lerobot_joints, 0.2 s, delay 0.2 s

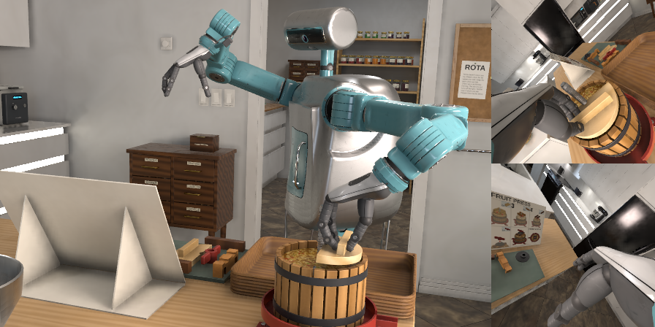R joints 112 11 -67 96 71 -110 77, 457 -4 423, 0 0 -100, 100 0 0, 96, tips 15 -12 123, 21 106 124, 4 106 125. L joints 98 115 -94 64 131 -80 -81, 208 692 202, 9 -4 -100, -89 44 -10, 8, tips 15 -34 124, 24 -58 125, 6 -58 125. Torso joints 359. Base. Camera 518 1595 506, -14 -97 -18, -99 14 3
{"right_j1.pos": 112.4, "right_j2.pos": 11.0, "right_j3.pos": -67.3, "right_j4.pos": 95.6, "right_j5.pos": 71.3, "right_j6.pos": -109.5, "right_j7.pos": 77.4, "right_grip.pos": 100, "right_thumb_x.pos": 15.0, "right_thumb_y.pos": -12.0, "right_thumb_z.pos": 123.1, "right_index_x.pos": 21.2, "right_index_y.pos": 105.6, "right_index_z.pos": 124.3, "right_middle_x.pos": 4.0, "right_middle_y.pos": 106.3, "right_middle_z.pos": 125.3, "left_j1.pos": 98.1, "left_j2.pos": 114.9, "left_j3.pos": -93.5, "left_j4.pos": 64.1, "left_j5.pos": 131.1, "left_j6.pos": -80.4, "left_j7.pos": -81.4, "left_grip.pos": 9, "left_thumb_x.pos": 14.8, "left_thumb_y.pos": -34.5, "left_thumb_z.pos": 124.3, "left_index_x.pos": 23.7, "left_index_y.pos": -57.9, "left_index_z.pos": 124.9, "left_middle_x.pos": 6.3, "left_middle_y.pos": -57.9, "left_middle_z.pos": 125.4, "t1.pos": 359.4, "forward.pos": 0.0, "left.pos": 0.0, "turn_left.pos": 0.0}

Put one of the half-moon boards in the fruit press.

{"right_j1.pos": 112.4, "right_j2.pos": 11.0, "right_j3.pos": -67.3, "right_j4.pos": 95.6, "right_j5.pos": 71.3, "right_j6.pos": -109.5, "right_j7.pos": 77.4, "right_grip.pos": 100, "right_thumb_x.pos": 15.0, "right_thumb_y.pos": -12.0, "right_thumb_z.pos": 123.1, "right_index_x.pos": 21.2, "right_index_y.pos": 105.6, "right_index_z.pos": 124.3, "right_middle_x.pos": 4.0, "right_middle_y.pos": 106.3, "right_middle_z.pos": 125.3, "left_j1.pos": 98.6, "left_j2.pos": 114.4, "left_j3.pos": -94.8, "left_j4.pos": 63.0, "left_j5.pos": 131.5, "left_j6.pos": -80.6, "left_j7.pos": -82.9, "left_grip.pos": 0, "left_thumb_x.pos": 17.2, "left_thumb_y.pos": -55.4, "left_thumb_z.pos": 116.4, "left_index_x.pos": 21.3, "left_index_y.pos": -47.4, "left_index_z.pos": 121.1, "left_middle_x.pos": 5.5, "left_middle_y.pos": -47.1, "left_middle_z.pos": 120.3, "t1.pos": 359.4, "forward.pos": 0.1, "left.pos": -0.3, "turn_left.pos": 0.0}
